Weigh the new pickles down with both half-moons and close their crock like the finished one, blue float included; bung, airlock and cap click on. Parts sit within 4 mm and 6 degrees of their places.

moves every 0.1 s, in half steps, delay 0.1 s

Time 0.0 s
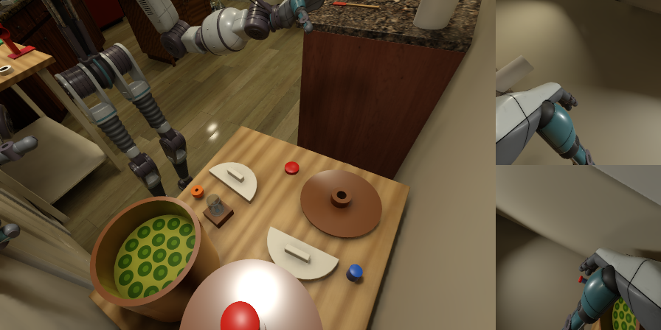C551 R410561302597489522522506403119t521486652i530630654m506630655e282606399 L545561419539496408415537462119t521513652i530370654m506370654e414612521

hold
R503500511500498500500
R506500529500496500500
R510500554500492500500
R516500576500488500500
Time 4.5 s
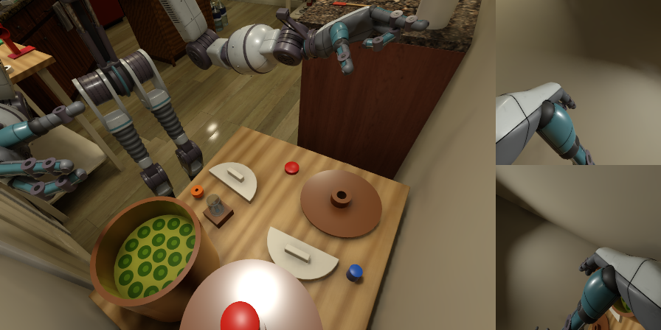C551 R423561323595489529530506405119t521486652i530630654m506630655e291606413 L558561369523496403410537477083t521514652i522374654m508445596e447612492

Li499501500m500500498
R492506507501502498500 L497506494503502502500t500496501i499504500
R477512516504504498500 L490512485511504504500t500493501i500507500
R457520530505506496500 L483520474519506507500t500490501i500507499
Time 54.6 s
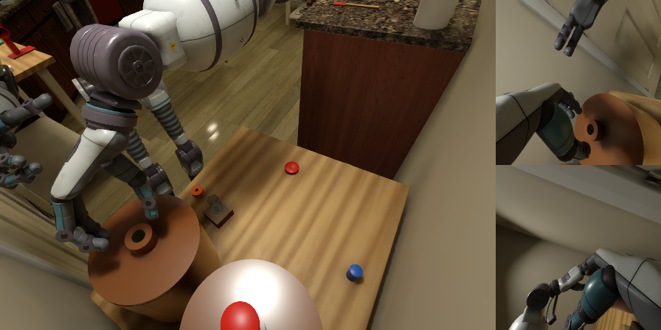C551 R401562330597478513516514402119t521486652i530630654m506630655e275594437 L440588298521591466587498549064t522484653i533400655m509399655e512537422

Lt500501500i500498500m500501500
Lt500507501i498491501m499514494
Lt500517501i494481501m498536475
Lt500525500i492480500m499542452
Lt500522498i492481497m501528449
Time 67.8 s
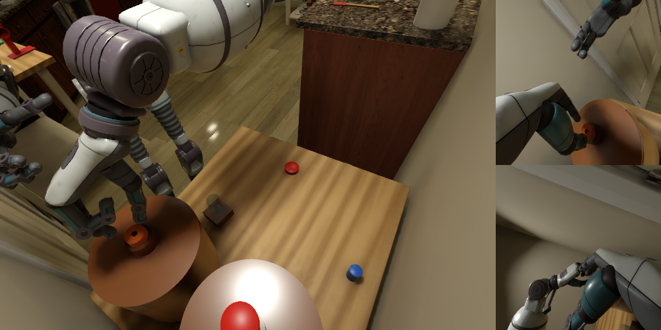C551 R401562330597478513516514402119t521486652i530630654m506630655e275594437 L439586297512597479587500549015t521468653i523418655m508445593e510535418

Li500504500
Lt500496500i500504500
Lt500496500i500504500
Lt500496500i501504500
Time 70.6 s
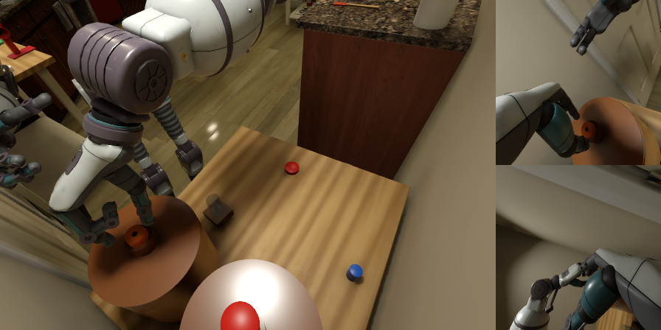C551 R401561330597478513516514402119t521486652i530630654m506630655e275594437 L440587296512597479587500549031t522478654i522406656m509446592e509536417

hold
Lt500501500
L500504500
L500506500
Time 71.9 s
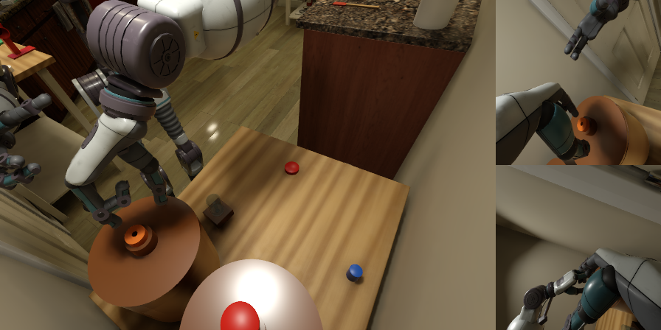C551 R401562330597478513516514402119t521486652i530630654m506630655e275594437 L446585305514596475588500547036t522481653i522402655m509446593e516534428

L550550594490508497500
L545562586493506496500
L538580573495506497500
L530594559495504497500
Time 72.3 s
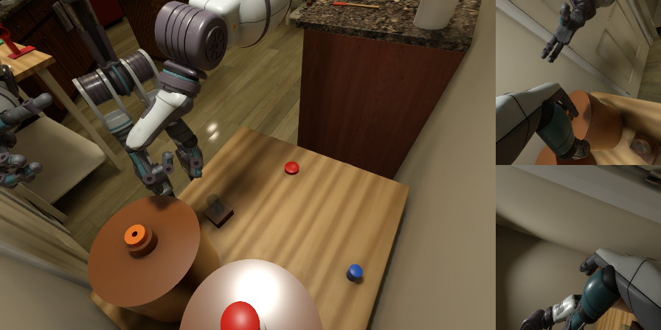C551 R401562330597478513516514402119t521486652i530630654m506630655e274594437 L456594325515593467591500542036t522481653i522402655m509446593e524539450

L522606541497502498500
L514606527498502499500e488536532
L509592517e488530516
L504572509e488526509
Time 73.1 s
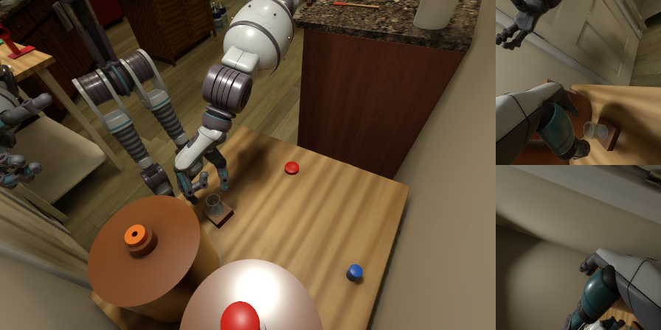C551 R401562330597478513516514402119t521486652i530630654m506630655e275594437 L462625335515592464592500540036t522481653i522402655m509446593e522551464

hold
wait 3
L500498500
L500496500
hold
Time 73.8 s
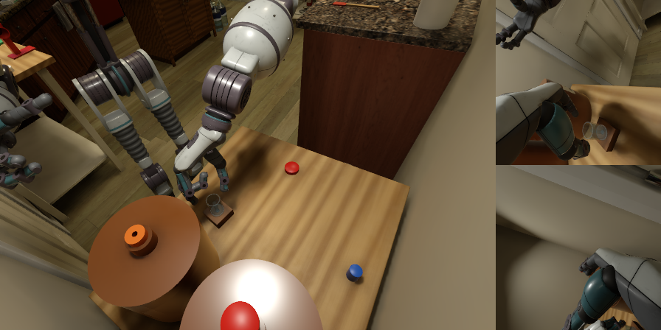C551 R401562330597478513516514402119t521486652i530630654m506630655e275594437 L462625335515592464592500540036t522481653i522402655m509446593e522551464

hold
hold
L502520501
L503540502t500498500i500502500
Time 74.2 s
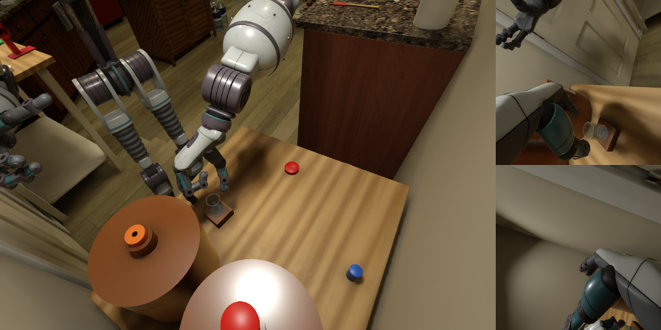C551 R401562330597478513516514402119t521486652i530630654m506630655e275594437 L462625335515592464592500540036t522481653i522402655m509446593e522551464

L502552501t500495500i500505500
L503550499498500499500t500495500i500505500
L500542500t500495500i500505500
L500532500t500496500i501506500
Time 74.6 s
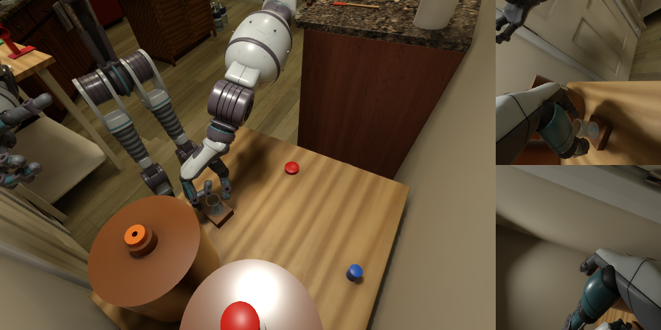C551 R401562330597478513516514402119t521486652i530630654m506630655e275594437 L463636336515592464592500540030t522477653i522407655m509446593e519555464

L500514500t500496500i501506500
Lt500496500i501506500
Lt500496500i500506500
L500502500t500496500i500505500
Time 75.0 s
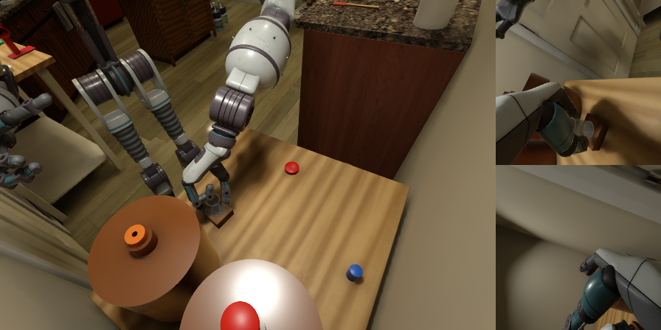C551 R401562330597478513516514402119t521486652i530630654m506630655e275594437 L463638335516592464592500540023t522473653i523413655m509446593e518557464

Lt500495500i500502500
Lt500495499i501505499
Lt500490498i501510498m500500497
Lt501486497i502515496m500501496
Lt501487497m500500496
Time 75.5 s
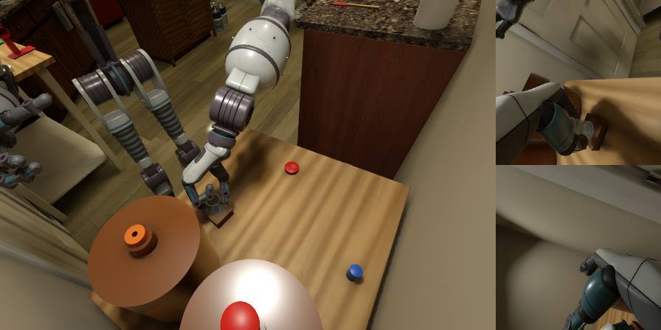C551 R401562330597478513516514402119t521486652i530630654m506630655e275594437 L463638335516592464592500540018t521470653i523416655m509446592e518557464

Lt501485496i502516496m500500496
Lm500500496
Lm500500496
L500498500
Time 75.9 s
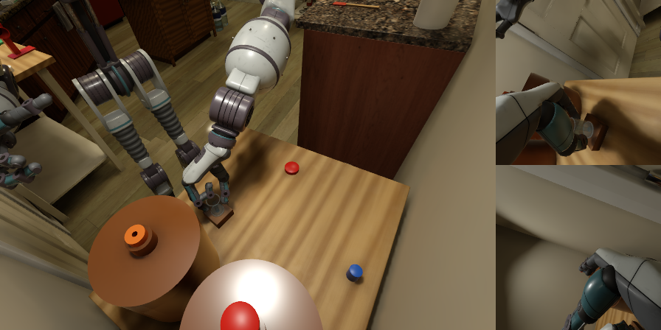C551 R401562330597478513516514402119t521486652i530630654m506630655e275594437 L462638335516592464592500540017t521470653i523417655m509446586e518557464

L500492500m500500496
L500482500
L500468500m500500496
L500460500e513478498
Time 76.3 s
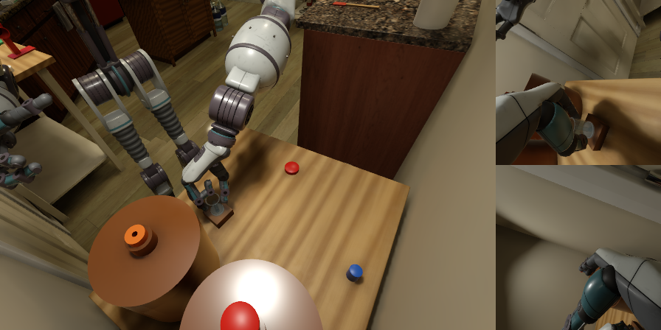C551 R401562330597478513516514402119t521486652i530630654m506630655e275594437 L462637335516592464592500540017t521469653i523417655m509446582e519556464

L501460498m500499498
L501468498
L497482501
hold
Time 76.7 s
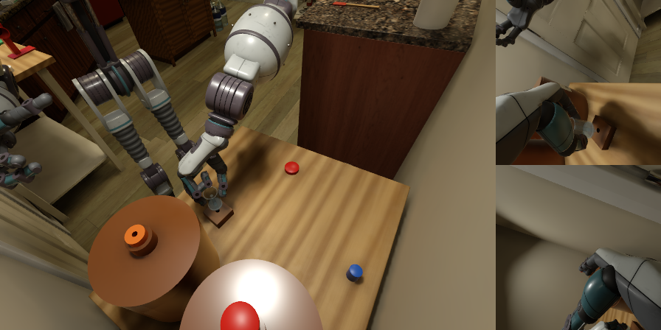C551 R401562330597478513516514402119t521486652i530630654m506630655e275594437 L463629335516592464592500540018t521469653i523417655m509445579e521553464

hold
hold
L501480498
L499456495
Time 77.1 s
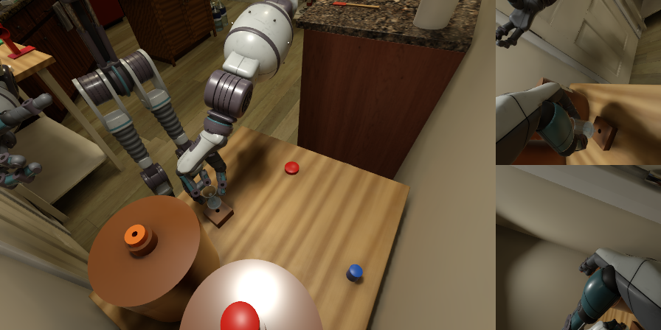C551 R401562330597478513516514402119t521486652i530630654m506630655e275594437 L462628336516592464592500540018t521469653i523417655m509445579e521552464

L495428485500498500500
L488412481502496501500
L485398475500494500500e514460476
L484392472500492500500e514456469
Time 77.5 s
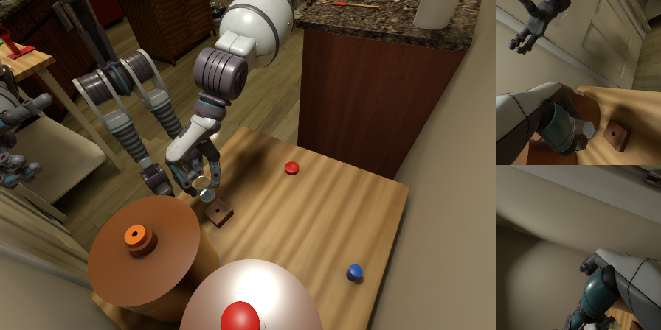C551 R401562330597478513516514402119t521486652i530630654m506630655e275594437 L461615333516592464591500541018t521469653i523417655m509445579e523548462

L481392468500492500500e511458462
L477396461501490503500e504464454
L470402448499488502500
L464414435500484500500
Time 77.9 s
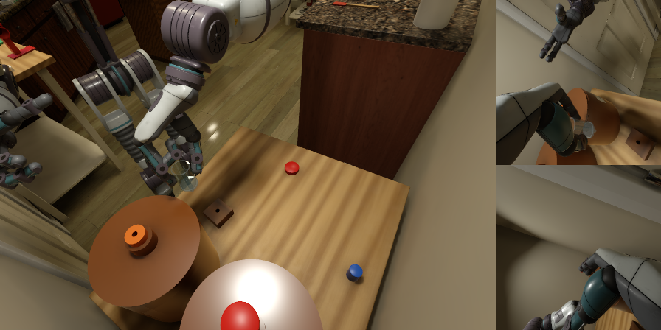C551 R401562330597478513516514402119t521486652i530630654m506630655e275594437 L457590325518592465588501548018t521469653i523417655m509445579e525539454

L455432423500480500500t502485497m500499500
L449442412499478502500
L446452410497478501500
L449460412497478501500
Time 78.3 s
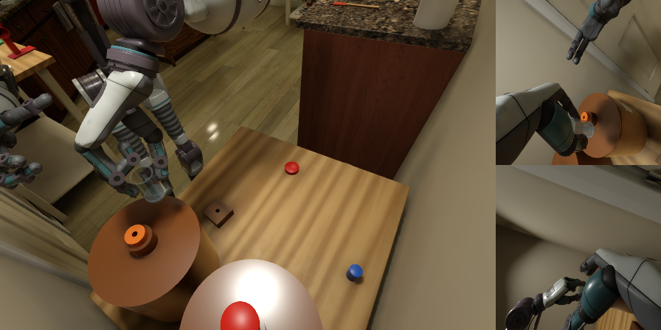C551 R401562330597478513516514402119t521486652i530630654m506630655e275594437 L449577312522592468582501558018t521470653i523417655m509444579e520535437

L460482430497482501500e463494428
L472504453497488501500e472502453
L487516479498494499500
L499512495
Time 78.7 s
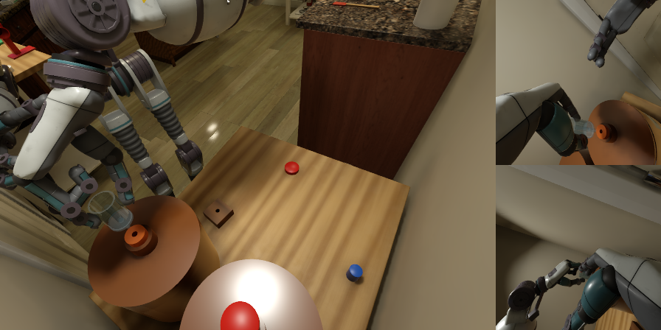C551 R401562330597478513516515402119t521486652i530630654m506630655e275594437 L440574296525592471573502568018t522470653i523417655m509444579e512534421

L502510501
L501512503
L500510500
L500508500
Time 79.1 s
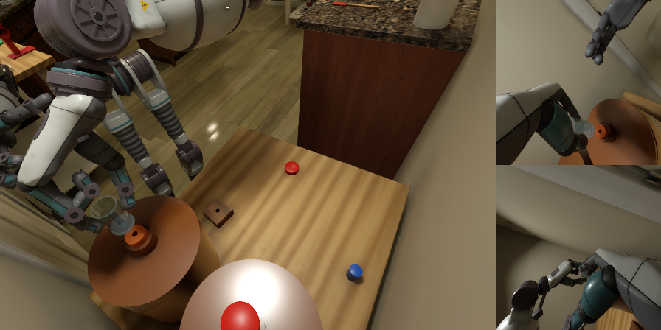C551 R401562330597478513516514402119t521486652i530630654m506630655e275594437 L440576296526592470573502569018t522470653i523417655m509444579e511536421

L500506500
hold
L500500500
hold
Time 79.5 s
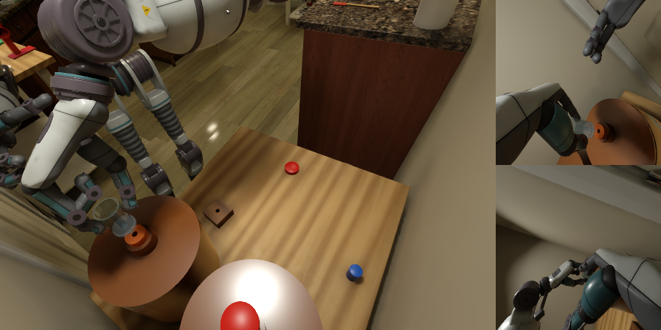C551 R401562330597478513516514402119t521486652i530630654m506630655e275594437 L440577296526592470573502569018t522470653i523417655m509444579e511537421

L500500500
L499510502
L498518503499500497500
L498522503
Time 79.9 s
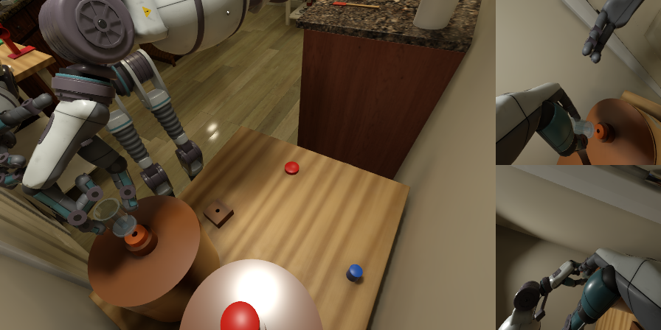C551 R401562330597478513516514402119t521486652i530630654m506630655e275594437 L440578297526592470573502569018t522470653i523417655m509444579e511537421

L500520500
L500522500
L500522500
L500522500
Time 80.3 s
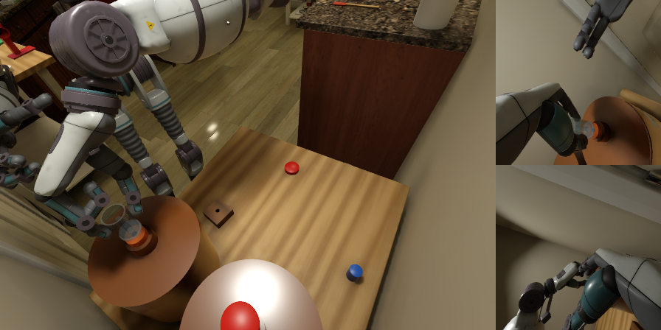C551 R401562330597478513516514402119t521486652i530630654m506630655e275594437 L440582297527592470573501568018t522470653i523417655m509444579e511539422

L500518500
L500512500
hold
hold
hold
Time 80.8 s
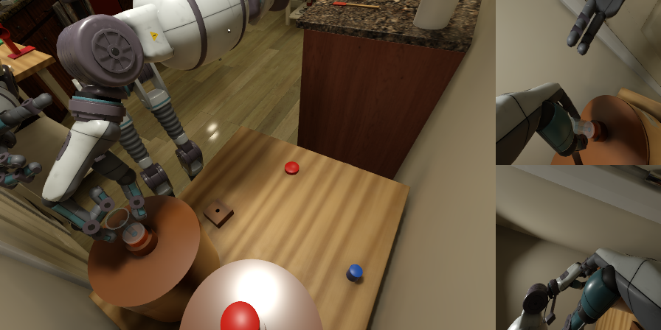C551 R401562330597478513516514402119t521486652i530630654m506630655e275594437 L440585297527591470573501568018t521470653i523417655m509444579e510541422

L500500500t501493499i501508499
L500498500t501500500i500501500
Lt500501500i500499500
hold
Lt500501500i500499500
hold
Lt500505500i499495500m500500501
Lt500508500i499490499m500501506
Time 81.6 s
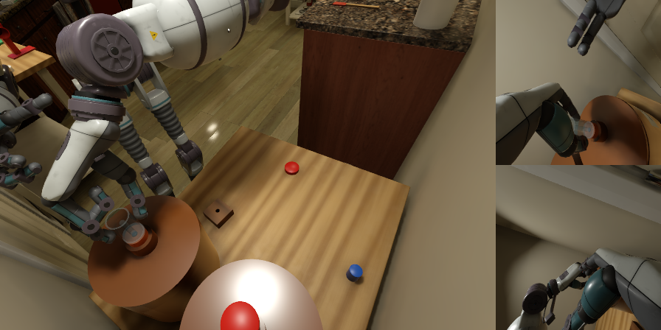C551 R401562330597478513516514402119t521486652i530630654m506630655e275594437 L440585297527592470573501569022t521472653i522415655m509444579e510541422

Lm500502509
L500498500t500503500m500502509
L500484500i500499500m500500507
L500466500m500499505
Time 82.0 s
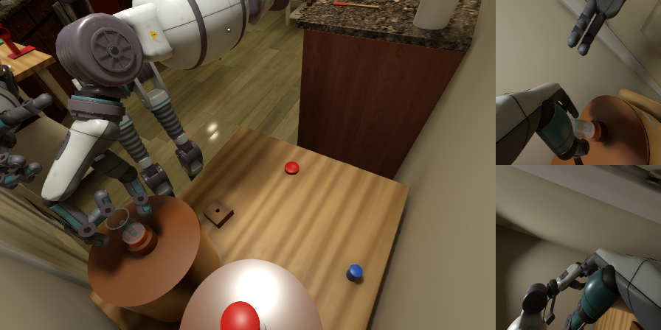C551 R401562330597478513516514402119t521486652i530630654m506630655e275594437 L440585297527592470573501569033t521479653i521405654m509447589e510541422

L500452500
L500452500503500502500t500497500i500501500m500500502
L501462498509500508500t500494500i500504500
L503474495515500511500t500491500i501508500
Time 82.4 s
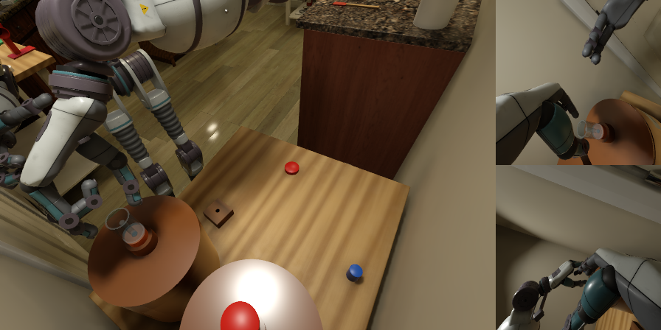C551 R401562330597478513516514402119t521486652i530630654m506630655e275594437 L440575297526592471573501569031t521478653i522406654m509446593e511537421

L503484495515500514500t500489500i501510500
L502488497515500511500t500490500i501511500
L501492498511500509500t500501500i500501500e499484490
L501494498t500497499i500504499m500500499e501488494
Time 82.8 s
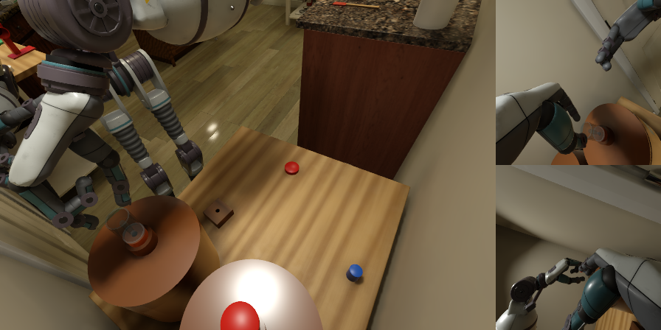C551 R401562330597478513516515402119t521486652i530630654m506630655e275594437 L440572296518597481573500569014t521466653i523417655m509446593e511534418

Lt500501500i500501500m500499500
L499502502t500496500i500503500
Li500502501
Lt500496500i500503500
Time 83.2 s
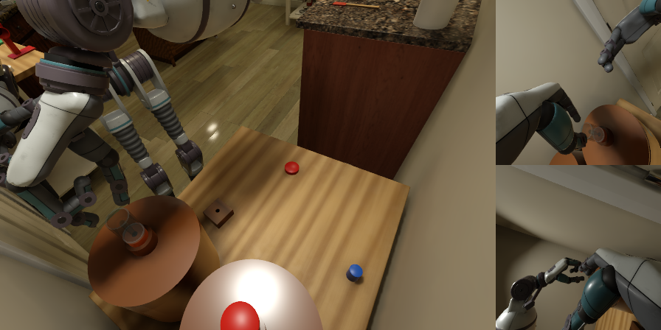C551 R401562330597478513516514402119t521486652i530630654m506630655e275594437 L440572297517597482573500568013t521465653i523419654m509445593e511532417

Lt500499500i500501500m500501500
Lt501493499i501506499m500501498
L503506499t500500501i500501500m500501500
L505514499t500496499i500504499
L505522499t501488496i502512496m500500497
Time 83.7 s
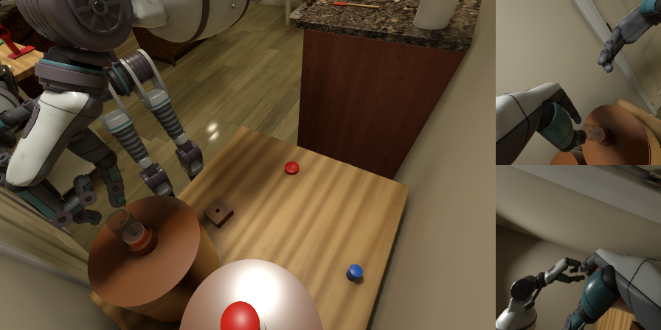C551 R401562330597478513516514402119t521486652i530630654m506630655e275594437 L440572296517597482573500569005t522460653i524423654m509446592e511532417

L503524499t500501500i500499501m500499500
L501524498i499495502
L500524500t499508502
L500532500t499508502i499493502
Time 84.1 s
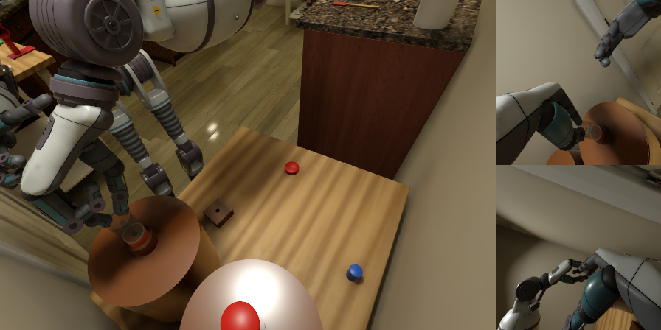C551 R401562330597478513516514402119t521486652i530630654m506630655e275594437 L440576296517597482573500568000t522455651i524429653m509445592e510534418

L502542501t499510503i498491502
L503544499t499511503i498490502
L504540500t500515504i498486503
L503528499t500517504i497484504
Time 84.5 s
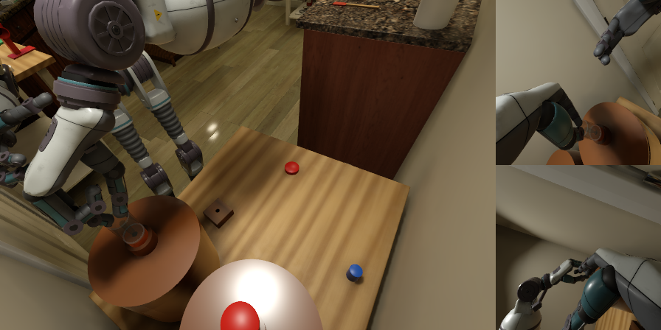C551 R401562331597478513516514402119t521486652i530630654m506630655e275594437 L440577296517597481573501569000t521453651i525431652m509445592e510535419

L503510499t501519504i497482504
L503492499t501524504i497477504
L503474499t501530504i496471504
L502470501t501536503i495465503
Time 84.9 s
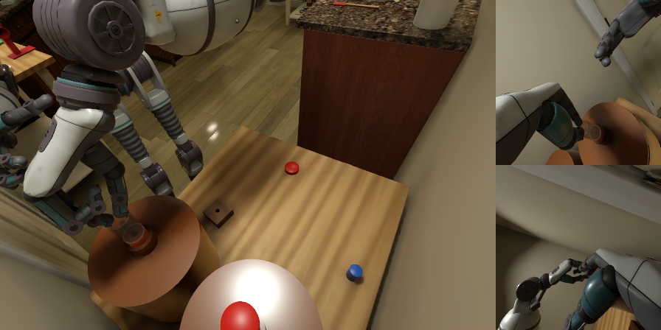C551 R401562330597478513516515402119t521486652i530630654m506630655e274594437 L440577296516597482573501569000t521454651i525430652m509445592e510536418

L500480500t500516500i498484499
Lt499498499i500503499
L500500500t499491499i501510499
Lt500492499
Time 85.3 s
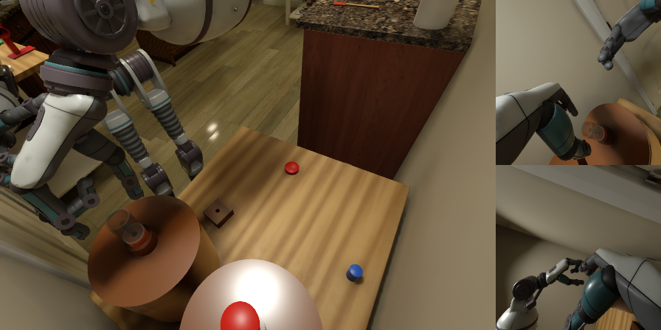C551 R401561330597478513516514402119t521486652i530630654m506630655e275594437 L440572296517597482573500568040t522483654i521400655m509445592e511533418

hold
hold
L500502500i500501500
L500504500
hold
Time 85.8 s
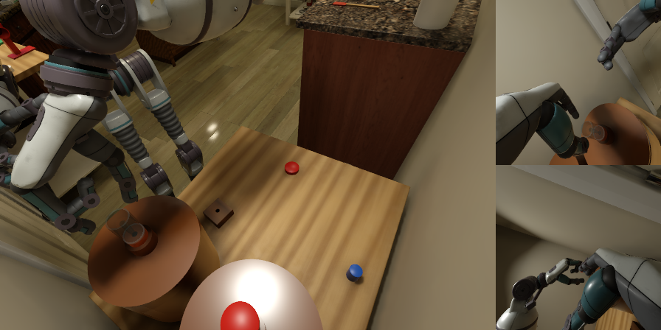C551 R401562330597478513516514402119t521486652i530630654m506630655e275594437 L441572296517597482573500569028t522475653i522408655m509445592e511533418

hold
hold
L509486501500498500500
L526474499500494500500
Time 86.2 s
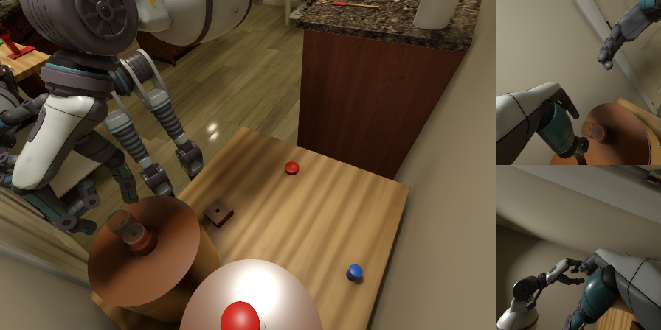C551 R401562330597478513516514402119t521486652i530630654m506630655e275594437 L441573296517597482573500569028t522475653i522408655m509445592e511533418

L557478498499488497500e519478518
L584500498498484496500e523488532
L604520496496480495500e525500540
L607532495496480495500
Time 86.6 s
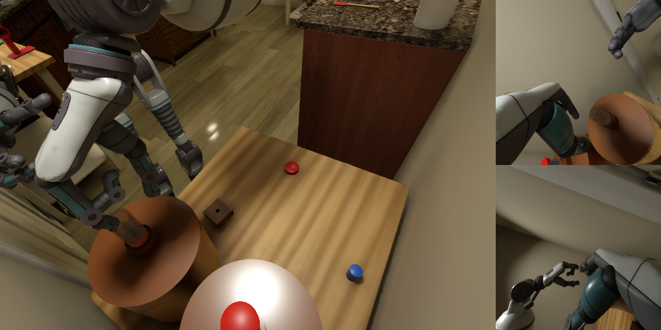C551 R401562330597478513516514402119t521486652i530630654m506630655e275594437 L454570296520596482566500575028t522475653i522408655m509445592e514530421

L607542495496480495500
L604544496496478495500
L603546495497478494500
L604548496497478494500
